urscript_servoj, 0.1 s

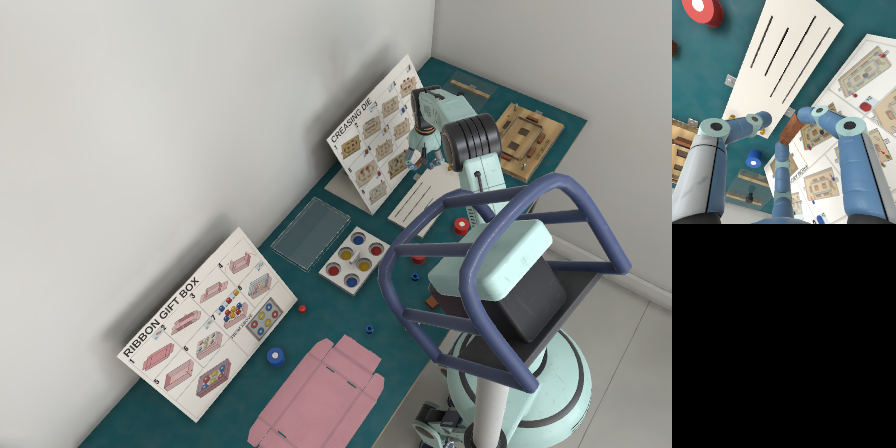R joints 41 42 80 5 53 -44, 432 -394 141, 0 -1 -100, 100 0 0, 38, tips 0 -25 145, 26 11 146, -26 12 146. Torso joints 292. Base. Camera -61 538 1443, 37 -39 -84, -80 -59 -8
servoj([0.7228, 0.7270, 1.3922, 0.0867, 0.9331, -0.7706])
rq_move(186)
set_thumb([0.000, -0.025, 0.145])
set_index([0.026, 0.011, 0.146])
set_middle([-0.026, 0.012, 0.146])
set_torso([0.292])
set_base([0.000, 0.000, 0.0000])

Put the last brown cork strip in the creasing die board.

servoj([0.7239, 0.7264, 1.3932, 0.0877, 0.9327, -0.7722])
rq_move(213)
set_thumb([0.000, -0.024, 0.145])
set_index([0.018, 0.010, 0.144])
set_middle([-0.018, 0.011, 0.143])
set_base([-0.001, -0.005, 0.0000])
